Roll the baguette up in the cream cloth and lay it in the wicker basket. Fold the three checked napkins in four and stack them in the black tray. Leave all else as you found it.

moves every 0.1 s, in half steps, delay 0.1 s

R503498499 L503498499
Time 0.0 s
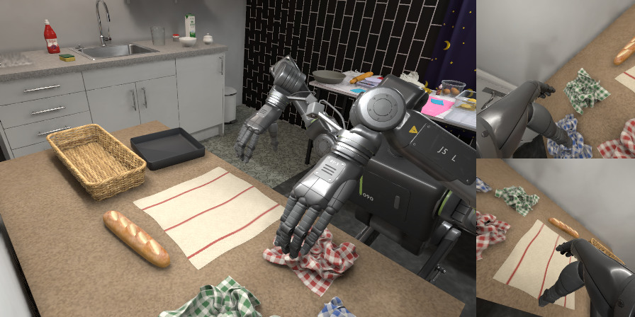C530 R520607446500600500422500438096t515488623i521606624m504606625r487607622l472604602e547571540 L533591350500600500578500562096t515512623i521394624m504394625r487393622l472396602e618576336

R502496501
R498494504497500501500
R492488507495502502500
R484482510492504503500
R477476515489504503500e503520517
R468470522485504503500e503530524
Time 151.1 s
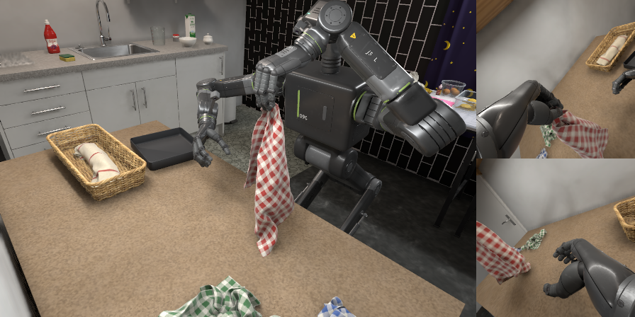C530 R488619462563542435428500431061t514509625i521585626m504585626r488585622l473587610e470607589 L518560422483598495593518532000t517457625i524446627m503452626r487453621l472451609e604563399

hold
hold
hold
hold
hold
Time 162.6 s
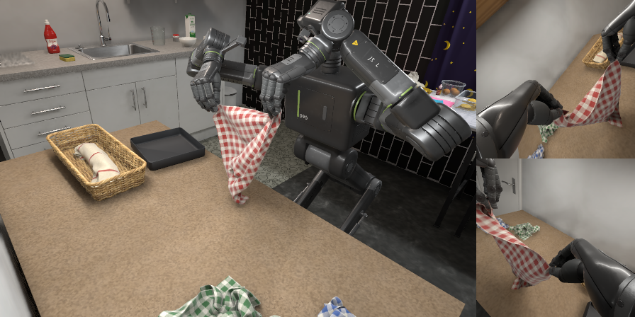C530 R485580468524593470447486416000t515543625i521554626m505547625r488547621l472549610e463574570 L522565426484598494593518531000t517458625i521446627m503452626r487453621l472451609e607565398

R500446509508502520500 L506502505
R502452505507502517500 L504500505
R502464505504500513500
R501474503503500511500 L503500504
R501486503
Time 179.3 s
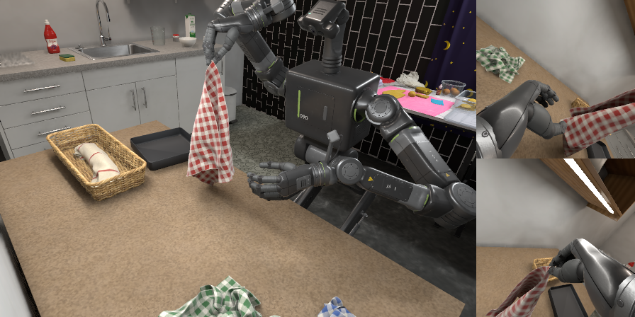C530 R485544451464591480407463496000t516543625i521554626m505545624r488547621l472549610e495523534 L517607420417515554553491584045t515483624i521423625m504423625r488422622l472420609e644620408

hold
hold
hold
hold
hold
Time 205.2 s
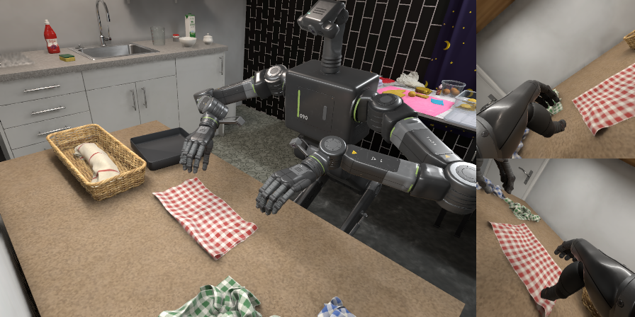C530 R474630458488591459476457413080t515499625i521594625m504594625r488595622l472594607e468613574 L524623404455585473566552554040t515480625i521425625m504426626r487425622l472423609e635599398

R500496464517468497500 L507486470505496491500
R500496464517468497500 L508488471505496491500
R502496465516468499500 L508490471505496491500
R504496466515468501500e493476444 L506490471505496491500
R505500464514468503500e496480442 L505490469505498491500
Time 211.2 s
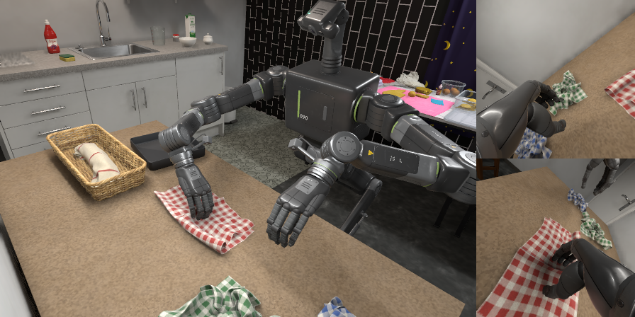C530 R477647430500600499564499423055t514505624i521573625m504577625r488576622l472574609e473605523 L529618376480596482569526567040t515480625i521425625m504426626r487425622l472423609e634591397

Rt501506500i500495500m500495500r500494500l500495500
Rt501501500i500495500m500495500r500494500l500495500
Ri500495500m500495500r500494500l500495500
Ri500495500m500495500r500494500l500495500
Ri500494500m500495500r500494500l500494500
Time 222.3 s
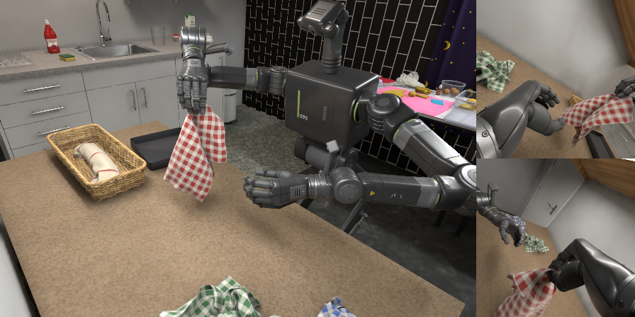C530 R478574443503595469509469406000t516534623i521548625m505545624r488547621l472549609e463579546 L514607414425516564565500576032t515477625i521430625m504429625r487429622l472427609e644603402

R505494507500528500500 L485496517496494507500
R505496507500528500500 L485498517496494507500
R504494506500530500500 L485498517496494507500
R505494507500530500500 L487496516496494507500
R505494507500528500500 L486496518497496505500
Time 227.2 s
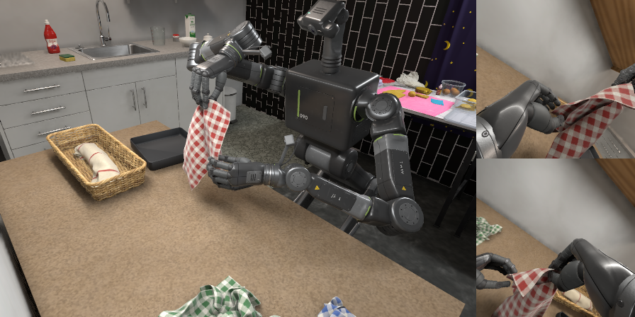C530 R480572447478595479431469435000t516534623i521548625m505545624r488547621l472549609e468561537 L489607433423505563563513576020t515470624i521436625m504435625r487435622l472433609e614635413

hold
hold
Lt500498500i500502500m500502500r500503500l500503500
Lt500496500i500505500m500504500r500505500l500505500
Lr500506500l500505500
Lt500496500i500505500m500504500r500506500l501505500
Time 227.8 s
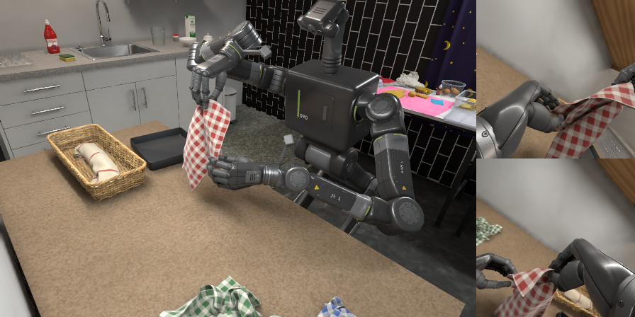C530 R480572447478595479431469435000t516534623i521548625m505545624r488547621l472549609e468561537 L489607433423505564564513576014t515468624i521439625m504438625r487438622l472436609e614635413

Lt500497500i500505500m500504500r500506500l501505500
Lt500497500i500505500m500504500r500506500l500505500
Lt500496500i500505500m500504500r500506500l500505500
Li500505500m500504500l500505500
Lt500496500i500506499m500504500r500506500l500505500
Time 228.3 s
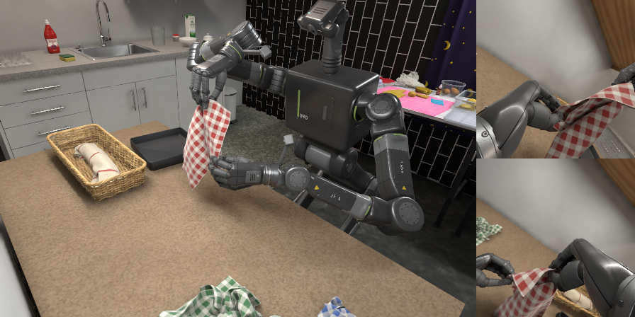C530 R480572447478595479431469435000t516534623i521548625m505545624r488547621l472549609e468561537 L489607433423505564564513576002t515463624i521446626m504444625r487448622l472444609e614635413

Lt500496500i500506499m500504500l500505500
Lt500495500m500504500l500504500
Lt500493499m500505500
Lt500492499m500505500
Lt500493498m500501499
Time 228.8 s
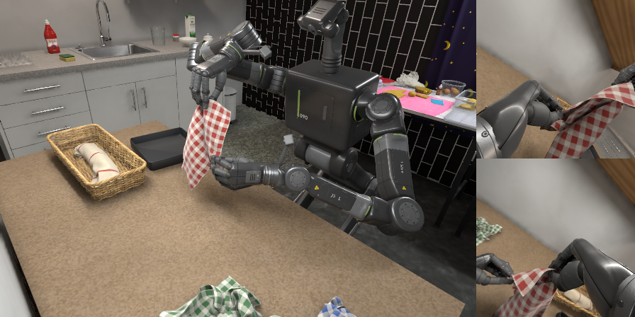C530 R480572447478595479431469435000t516534623i521548625m505545624r488547621l472549609e468561537 L489607433423505564564513576000t515462626i521449626m504450626r487453622l472451609e614635413

Lt501487496i499508497m500502498
Lt502482494i499511496m501504498
Lt502481493i499512495m501505498
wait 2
Li497510496
hold
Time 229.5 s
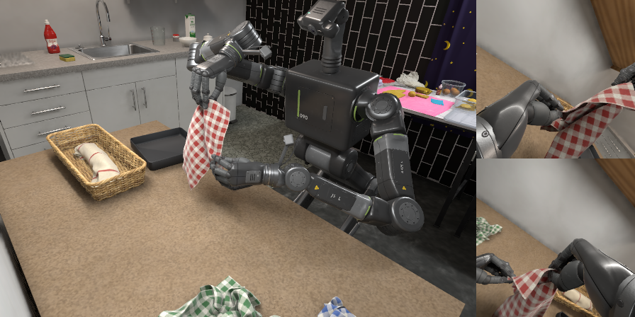C530 R480572447478595479431469435000t516534623i521548625m505545624r488547621l472549609e468561537 L489607433423505564564513576000t514459625i522450626m504449626r487453622l472451609e614635413

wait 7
Rt500510497i499495498m499500500r499503501l499503500 L502494501
Rt499500500i500510502m499512502r500508500l498511501 L503490499
R500498504t499489501i501521501m499521502r498526502l499523501 L505486496
R499496506t499485501i501525500m500522501r500525500l501522500 L507482495
R497494510m500513499 L509478491e507478481
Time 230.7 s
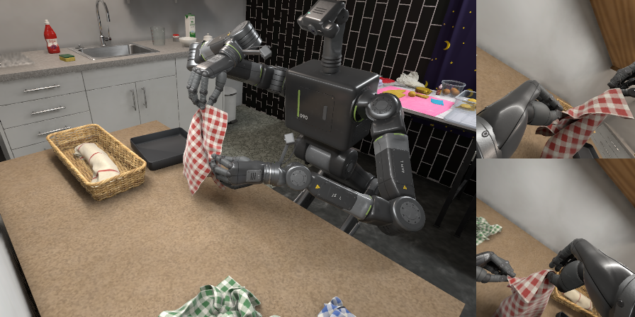C530 R480572447477595479431469435016t515529624i521560627m504560626r486564623l471566611e468561537 L489605433423505564564513576000t514459625i521450626m504449626r487453622l472451609e614634412

R494490515m500511499l501507499 L509474491
R493492519497500496500i500503500 L511476492497498496500
R489496521495500493500 L512476495495496493500
R487502525490498488500 L512472495492492489500
R482504531488498485500 L513466493489490486500
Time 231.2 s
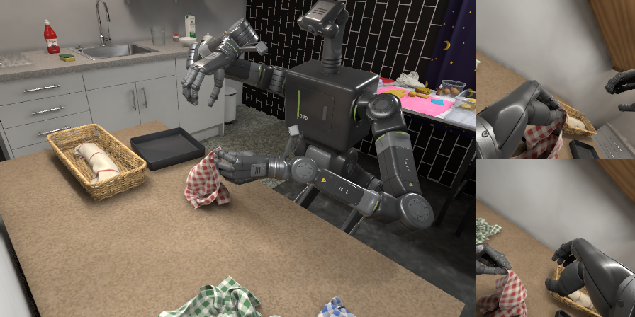C530 R478571451480595477430470435040t515520624i521574625m504575625r487575622l472576610e467562540 L491600430422509562563512577000t514459625i521450626m504450626r487453622l472451609e616629408

R477504536485498481500e483530554 L515462492487488482500
R476506537486498479500e483532563 L516460490485488481500
R476508537486498479500e488532559 L517458493485488481500
R477510536486500479500e490534560 L515458492485486481500
R479510532484500478500 L514458494485486481500
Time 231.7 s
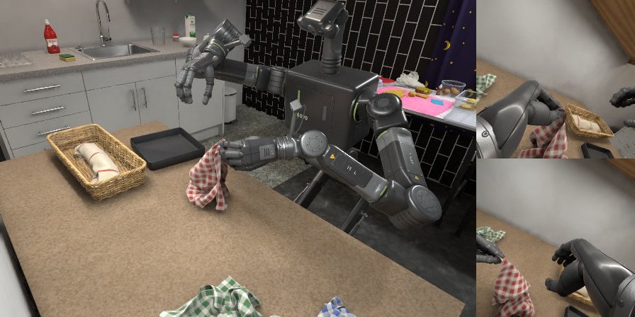C530 R473573458496594465427474437040t515519624i521574625m504575625r487575622l472576610e463569554 L495592427419527552556512582000t514459625i521450626m504450626r487453622l472451609e615620403

R482512531484498478500 L514458494488486480500
R484514528484498478500 L513458496488488480500
R485514524485498481500 L513458497486488479500
R488514519485498481500 L512458499485488481500
R490514515486498479500 L511458501485486481500
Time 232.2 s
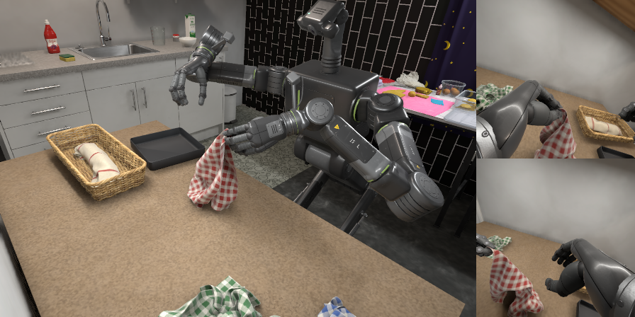C530 R469576464513587453423479440040t515519624i521574625m504575625r487575622l472576610e462578567 L498583425420546538549513586000t514459625i521450626m504450626r487453622l472451609e609608399

R492514512484498478500 L507460504485486481500
R494516508484500478500 L506460505486486479500
R496518507484500478500 L504460505486488479500e457434500
R496520507486498479500 L504460506486488479500
R497520505485498481500 L505458507485488481500
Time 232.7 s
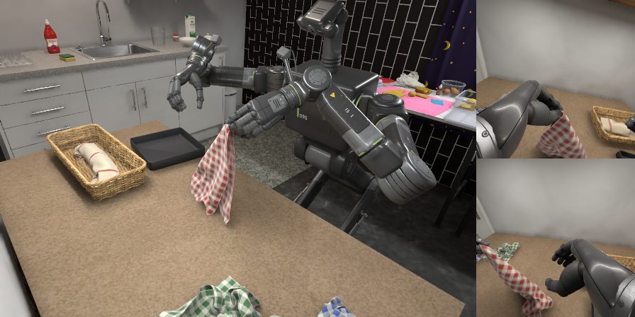C530 R468580466529577443420486441040t515519624i521574625m504575625r487575622l472576610e463585576 L499574425426563523541516590000t514459625i522450626m504450626r487453622l472451609e600594398

R497524505485498481500 L504458509485486481500
R497526505483498480500 L504460506485486481500
R497526505484498478500 L504460506485486481500
R497528505484500478500 L505460507486486479500
R498528504486500479500 L504460509488486480500e474426520
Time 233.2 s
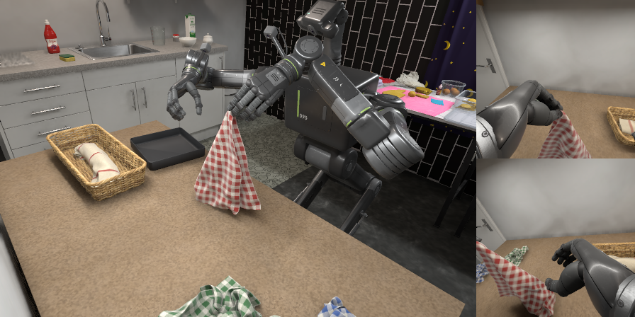C530 R467586467542562434420492441040t515519624i521574625m504575625r487575622l472576610e465592585 L500565426435576506534521592000t514459625i522450626m504450626r487453622l472451609e589579401

R498530504486498479500 L504460509487488482500e484416523
R498530504485498481500e513516527 L504460509485488481500e491412527
R499534502483498480500e513514527 L503462508485488481500e488416532
R499534502483500480500e513516523 L503460508485486481500e490416537
R499540502486498479500e511522517 L503462508486486479500e490422542
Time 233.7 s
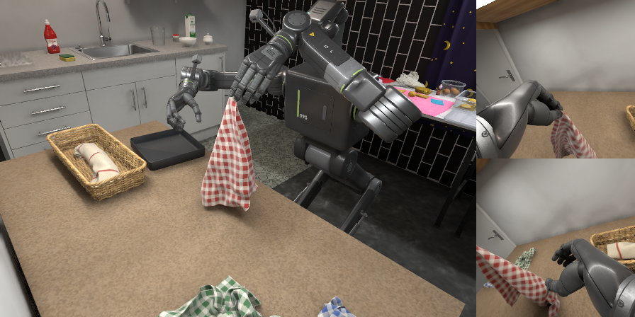C530 R466594468552545428419498441040t515519624i521574625m504575625r487575622l472576610e468596591 L501557428449586490528527592000t514459625i522450626m504450626r487453622l472451609e585559407

R500536500486498479500 L502460510487486482500e491424545
R498540499486498479500 L502460510487486482500e491426549
R500538500486498479500 L503462513487488482500e492432550
R500536500487498482500 L502466510487488482500e491442549
R501530498488500485500 L502472510489490486500e489456544
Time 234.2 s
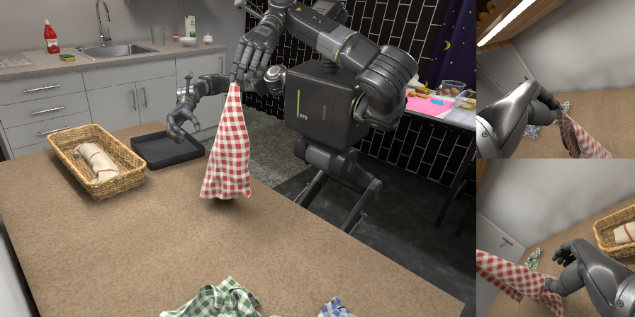C530 R466603468560526424421505439040t515519624i521574625m504575625r487575622l472576610e471602595 L501548430466591475522533592000t514459625i522450626m504450626r487453622l472451609e582540418

R499522497490500488500 L501478507492492489500e491468536
R501514498495500493500 L503482504495496493500e498474526
R503506499497500496500 L504490502497498496500
hold
hold
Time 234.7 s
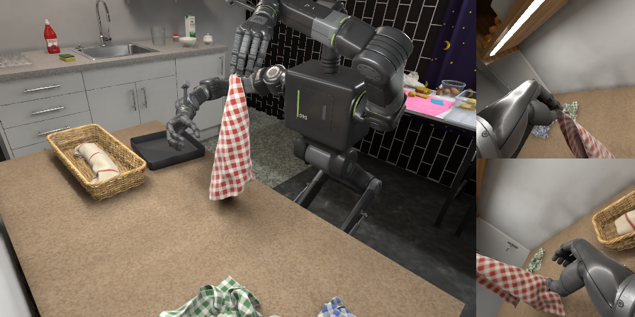C530 R465607467561517423421508439040t515519624i521574625m504575625r487575622l472576610e473606595 L501544431474591469520537591000t514459625i522450626m504450626r487453622l472451609e581532425

hold
hold
hold
hold
hold
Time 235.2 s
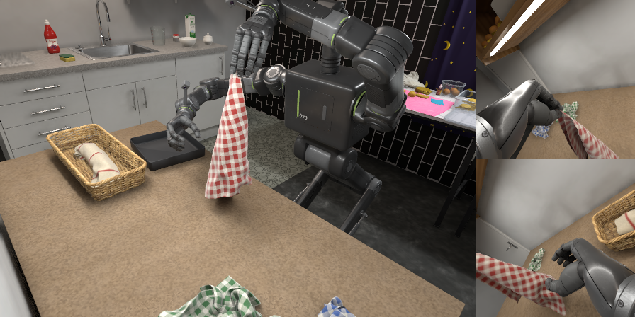C530 R465607467561517423421508439040t515519624i521574625m504575625r487575622l472576610e473607595 L501544431474591469520537591000t514459625i522450626m504450626r487453622l472451609e581532426

hold
R505496498 L506500496
hold
L506498496
hold
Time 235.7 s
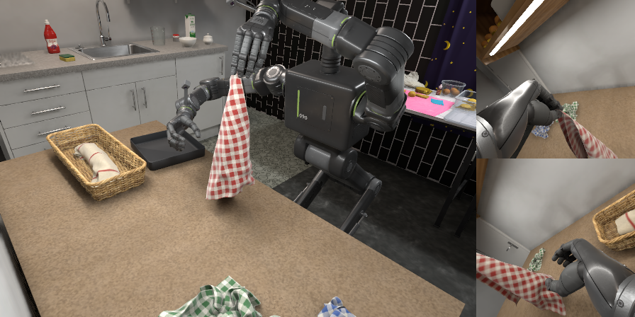C530 R466607467561517423421508439040t515519624i521574625m504575625r487575622l472576610e472606595 L501544431474591469520537591000t514459625i522450626m504450626r487453622l472451609e581533425

R503498499
hold
hold
hold
hold
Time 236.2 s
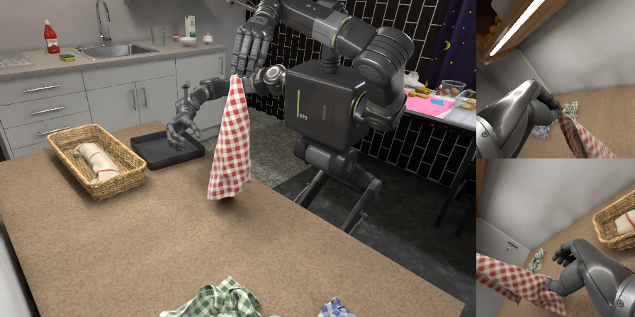C530 R466607467561517423421508439040t515519624i521574625m504575625r487575622l472576610e472607595 L501544430474591469520537591000t514459625i522450626m504450626r487453622l472451609e582533425

hold
hold
hold
hold
hold
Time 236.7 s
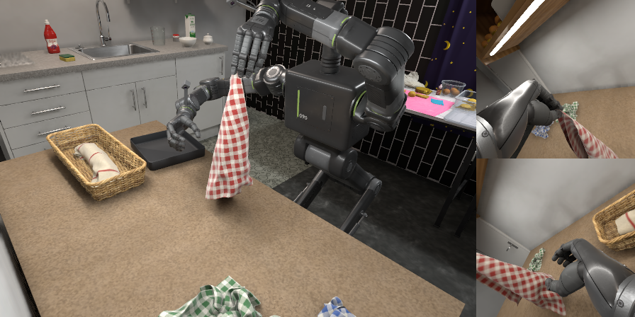C530 R466607467561517423421508439040t515519624i521574625m504575625r487575622l472576610e472607595 L501544430474591469520537591000t514459625i522450626m504450626r487453622l472451609e582533425

hold
hold
hold
hold
hold
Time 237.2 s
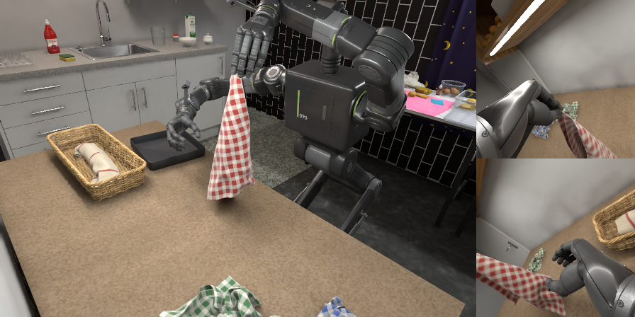C530 R466607467561517423421508439040t515519624i521574625m504575625r487575622l472576610e472607595 L501544430474591469520537591000t514459625i522450626m504450626r487453622l472451609e582533425

hold
hold
hold
hold
hold
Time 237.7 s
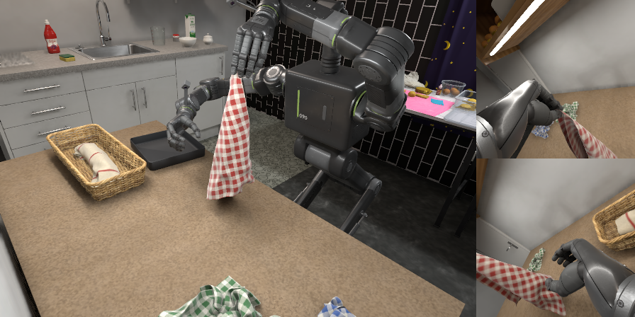C530 R466607467561517423421508439040t515519624i521574625m504575625r487575622l472576610e472607595 L501544430474591469520537591000t514459625i522450626m504450626r487453622l472451609e582533425

hold
hold
hold
hold
hold
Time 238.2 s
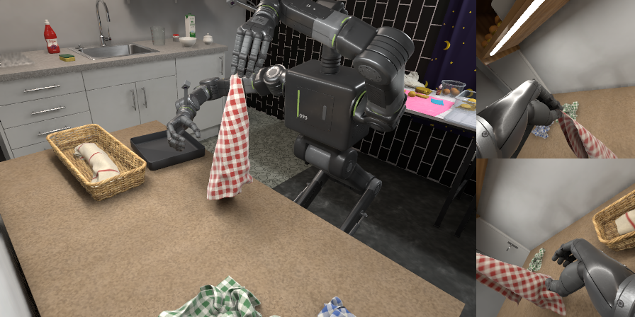C530 R466607467561517423421508439040t515519624i521574625m504575625r487575622l472576610e472607595 L501544430474591469520537591000t514459625i522450626m504450626r487453622l472451609e582533425

hold
hold
hold
hold
hold
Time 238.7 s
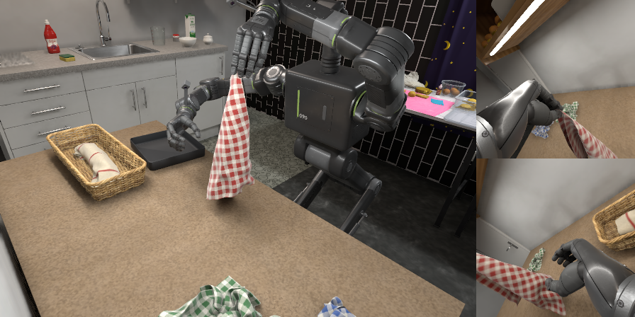C530 R466607467561517423421508439040t515519624i521574625m504575625r487575622l472576610e472607595 L501544430474591469520537591000t514459625i522450626m504450626r487453622l472451609e582533425

hold
hold
hold
hold
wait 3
R513498502500506500500t500505500i500495500m500496500r500495500l500496500 L500498500
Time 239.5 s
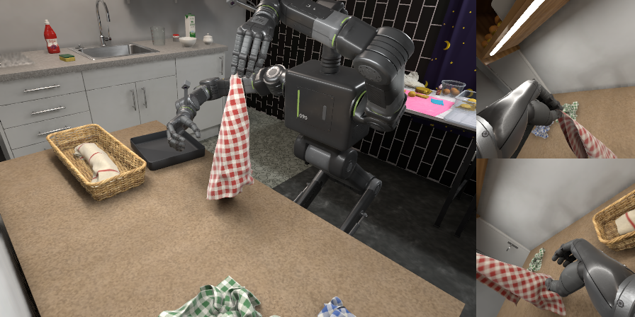C530 R466607467561517423421508439040t515519624i521574625m504575625r487575622l472576610e472607595 L501544430474591469520537591000t514459625i522450626m504450626r487453622l472451609e582533425

R523500507499510502500 L496498498e500492509
R531500509499512502500m500496500 L496498498e502488510
R534498508499512502500t500503500m501500500 L496496500e502490510
R536498505497510501500t500500501m500499500 L496498500e498494508
R536502505497512501500t500503500i500498500m500499500 L492500498e495496509
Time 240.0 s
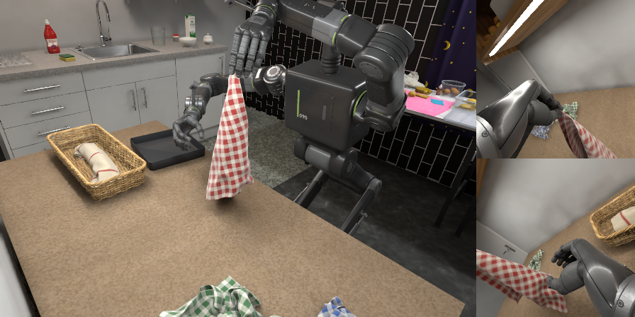C530 R470608468555517419417507445030t515525624i521569625m504571625r487570622l472573610e473603598 L500544430474591469520537591000t514459625i522450626m504450626r487453622l472451609e582531426

R543502504499518502500t501509498i500495499m500497500 L490498497e496492512
R553502502499526502500t500499500i500501500m500499500e533588492 L488498496e495490513
R556502500496530503500i500502500e539602477 L486496497e494490515
R555502494495532502500e541606460 L487496495e493492514
R549504487495530502500 L484498496e489496512
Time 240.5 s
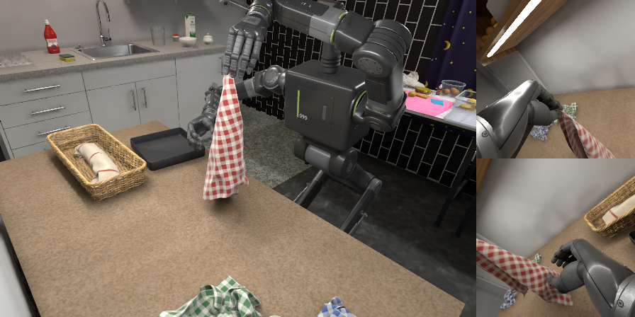C530 R480609469541516410409505460027t515526624i521568625m504569625r487570622l472573610e480620597 L497544430474591469520537591000t514459625i522450626m504450626r487453622l472451609e581529429

R545504478496530503500 L484498496
R541506472496530503500 L484498496
R540508466496530503500 L486498497
R539508459496528503500 L486498497
R541508456496528503500e566570392 L486498497
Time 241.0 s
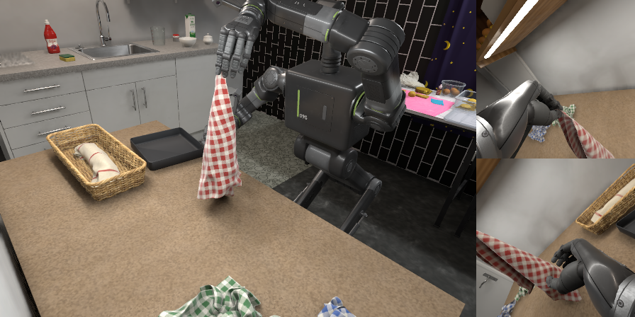C530 R489610464516513402401503484030t515524624i521569625m504569625r487570622l472572610e492645579 L492544429474592469520536591000t514459625i522450626m504450626r487453622l472451609e578529431

R543510452498528504500e571558393 L484498496
R543510450498528504500e574546399 L484498496
R541508451496526503500e569532409 L486498497
R535508457497522501500e546516427 L490498497
R525506468497516501500e526506448 L494498499
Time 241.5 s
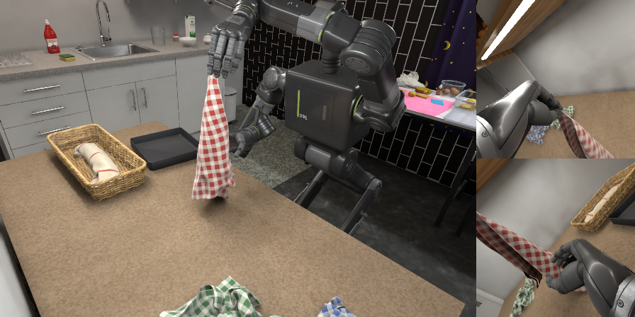C530 R498613452492511401400501508030t515524624i521569625m504569625r487570622l472572610e509659555 L487544428474592469520536591000t514459625i522450626m504450626r487453622l472451609e575530433

R515502479499510502500 L495496502
R507500490499506502500
hold
hold
R502498501
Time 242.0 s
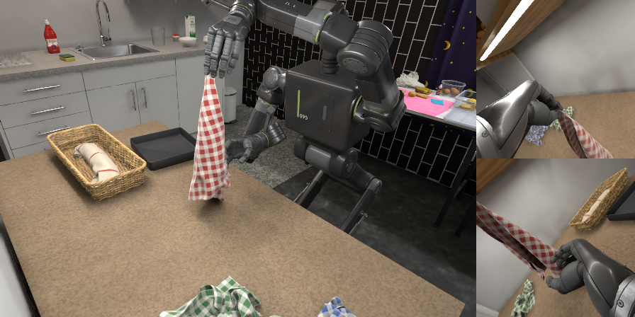C530 R501614447483510402401500517030t515524624i521569625m504569625r487570622l472572610e513660547 L486544428474591469520537591000t514459625i522450626m504450626r487453622l472451609e574530434

hold
hold
hold
hold
hold
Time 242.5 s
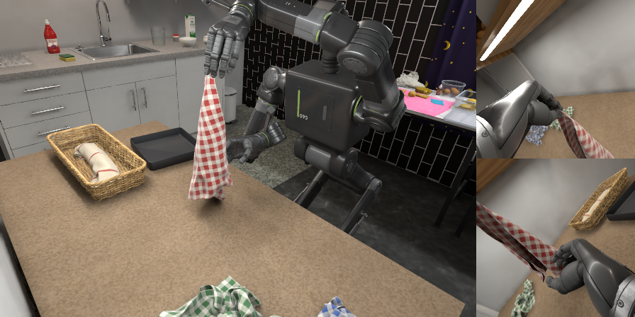C530 R501614447483510402401500517030t515524624i521569625m504569625r487570622l472572610e513660547 L486544428474591469520537591000t514459625i522450626m504450626r487453622l472451609e574530434

R501498503
hold
L501498503
hold
hold
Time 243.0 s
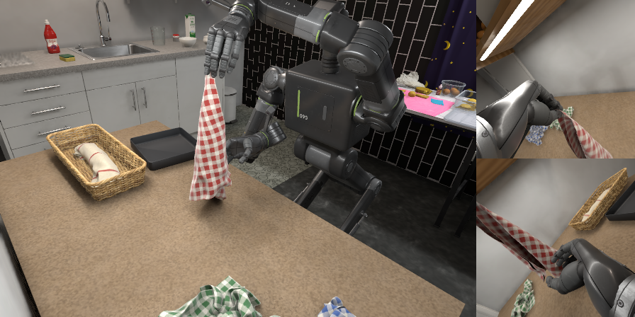C530 R501614448483510402401500517030t515524624i521569625m504569625r487570622l472572610e513660547 L486544428474591469520537591000t514459625i522450626m504450626r487453622l472451609e574530434

hold
hold
hold
hold
hold
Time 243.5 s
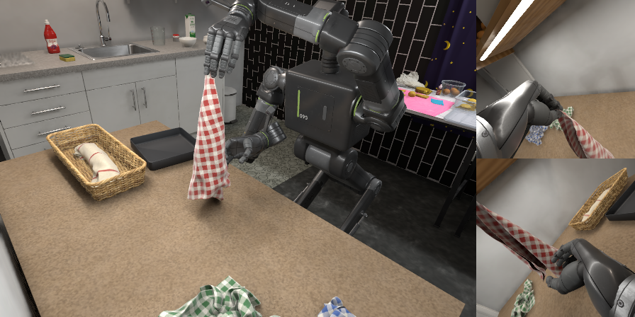C530 R501614448483510402401500517030t515524624i521569625m504569625r487570622l472572610e513660547 L486544428474591469520537591000t514459625i522450626m504450626r487453622l472451609e574530434

hold
hold
hold
hold
hold
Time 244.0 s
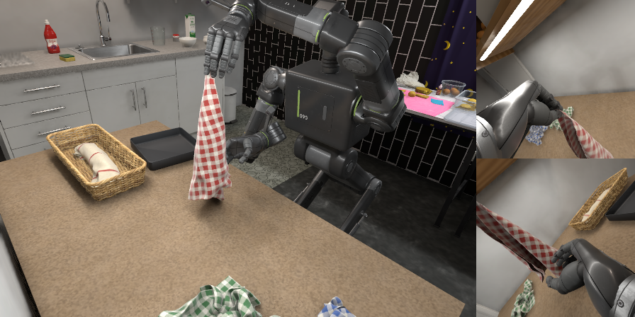C530 R501614448483510402401500517030t515524624i521569625m504569625r487570622l472572610e513660547 L486544428474591469520537591000t514459625i522450626m504450626r487453622l472451609e574530434

hold
hold
hold
hold
hold
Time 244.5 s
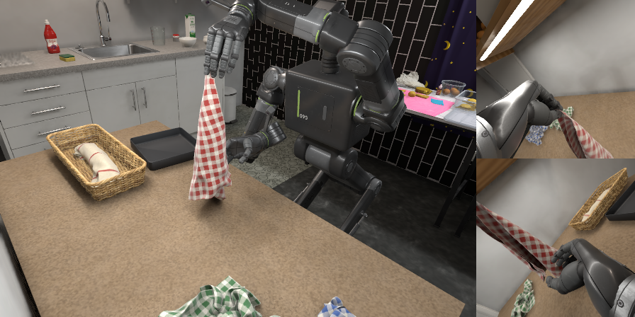C530 R501614448483510402401500517030t515524624i521569625m504569625r487570622l472572610e513660547 L486544428474591469520537591000t514459625i522450626m504450626r487453622l472451609e574530434

hold
hold
hold
hold
hold
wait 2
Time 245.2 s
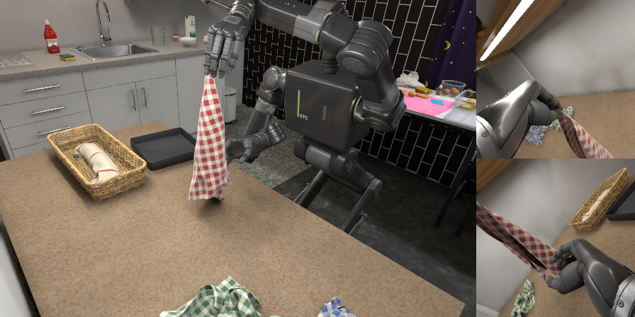C530 R501614448483510402401500517030t515524624i521569625m504569625r487570622l472572610e513660547 L486544428474591469520537591000t514459625i522450626m504450626r487453622l472451609e574530434

hold
hold
hold
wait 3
R500500496t500502500r500498500l501499500
R498500490r500497500l501496500
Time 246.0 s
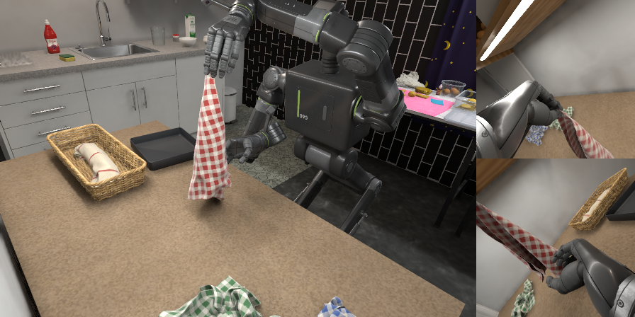C530 R501614448483510402401500517030t515524624i521569625m504569625r487570622l472572610e513660547 L486544428474591469520537591000t514459625i522450626m504450626r487453622l472451609e574530434

R496500482t500508499i500497500m500499500
R496500478t500501500i499500500m500500501
R496502473t500506499i500497500m500498500
R497502471t500498500i500499500m500498500
R495502470t500503500
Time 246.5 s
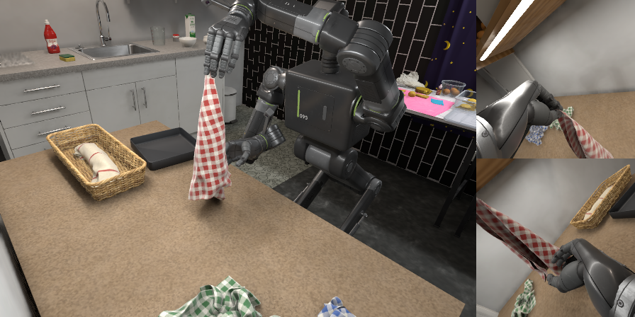C530 R500615443483510402401500517024t515529624i521567625m504569625r487567622l473569610e514659544 L486544428474591469520537591000t514459625i522450626m504450626r487453622l472451609e574530434

R495502470t500497500m500499500
R495502470t500498500e493492478
R496502473
R497500476
R498502479
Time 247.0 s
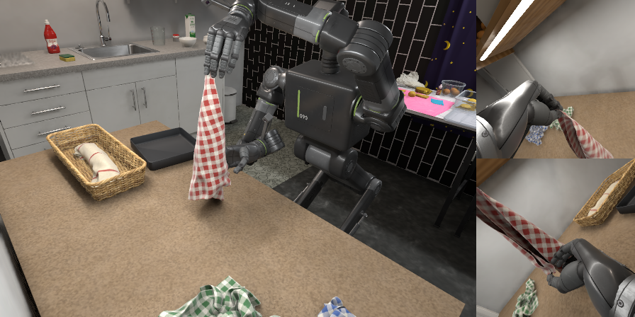C530 R498616435483510402401500517024t515528624i521566625m504567625r487567622l473569610e513658539 L486544428474591469520537591000t514459625i522450626m504450626r487453622l472451609e574530434

R497500483
R498498490
R500498496
hold
hold
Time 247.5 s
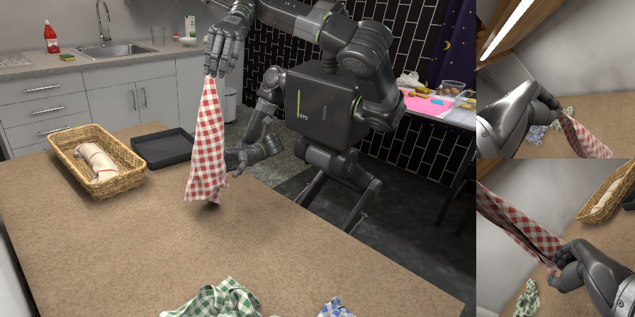C530 R497616431484510402401500517024t515528624i521566625m504567625r487567622l473569610e513657536 L486544428474591469520537591000t514459625i522450626m504450626r487453622l472451609e574530434

hold
hold
hold
hold
hold
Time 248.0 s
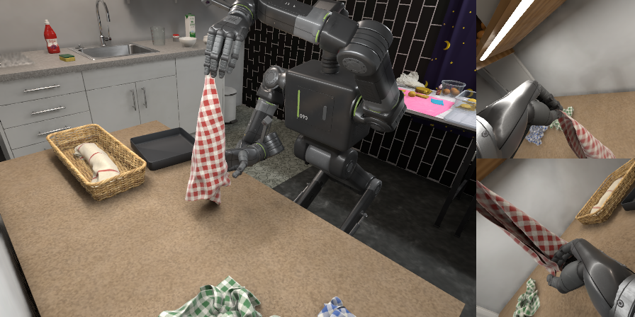C530 R497616431483510402401500517024t515528624i521566625m504567625r487567622l473569610e513657536 L486544428474591469520537591000t514459625i522450626m504450626r487453622l472451609e574530434

hold
hold
hold
hold
hold
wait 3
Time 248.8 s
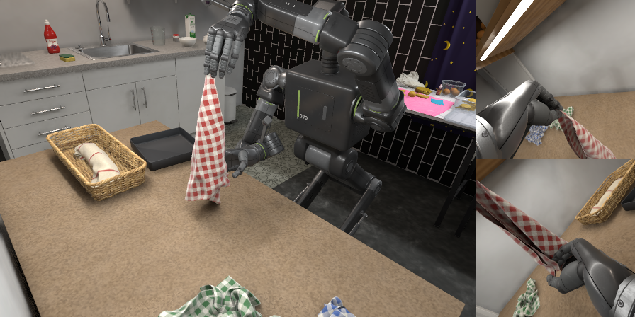C530 R497616431483510402401500517024t515528624i521566625m504567625r487567622l473569610e513657536 L486544428474591469520537591000t514459625i522450626m504450626r487453622l472451609e574530434

R501498503i500499500m500499500r500498500l500498500
R500496504t500504500i500496500m500495500r500494500l500495500
R499496506l500495500
R499498506i500496500m500495500r500494500l500494500
R499498506t500503500i500496500m500495500r500494500l500494500
Rt500503500i500496500m500495500r500494500l500494500
Rt500503500i500496500m500495500r500494500l500494499
